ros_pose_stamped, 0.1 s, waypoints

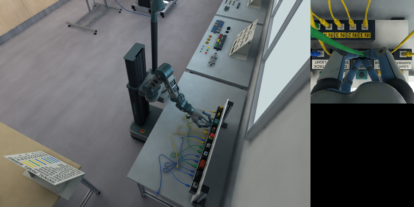R 564 -225 166, 89 -2 -46, 34 70 63, 17, tips 0 -21 157, 20 0 157, 0 15 156, -16 0 155. Base. Camera 497 -1027 1385, -25 54 -81, 91 41 -1
pose: {position: {x: 0.5639, y: -0.2247, z: 0.1659}, orientation: {x: 0.336, y: 0.785, z: 0.192, w: 0.485}}
gripper: {position: 0.0172}
thumb: {thumb_x: 0.0000, thumb_y: -0.0210, thumb_z: 0.1568}
index: {index_x: 0.0203, index_y: 0.0000, index_z: 0.1571}
middle: {middle_x: 0.0000, middle_y: 0.0153, middle_z: 0.1555}
ring: {ring_x: -0.0155, ring_y: 0.0000, ring_z: 0.1554}
base: {forward: 0.0000, left: 0.0000, turn_left: 0.000}

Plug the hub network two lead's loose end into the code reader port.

pose: {position: {x: 0.5638, y: -0.2250, z: 0.1661}, orientation: {x: 0.336, y: 0.786, z: 0.191, w: 0.483}}
gripper: {position: 0.0000}
thumb: {thumb_x: 0.0000, thumb_y: 0.0098, thumb_z: 0.1375}
index: {index_x: -0.0235, index_y: 0.0000, index_z: 0.1239}
middle: {middle_x: 0.0000, middle_y: -0.0203, middle_z: 0.1268}
ring: {ring_x: 0.0200, ring_y: 0.0000, ring_z: 0.1275}
base: {forward: 0.0002, left: 0.0000, turn_left: 0.001}
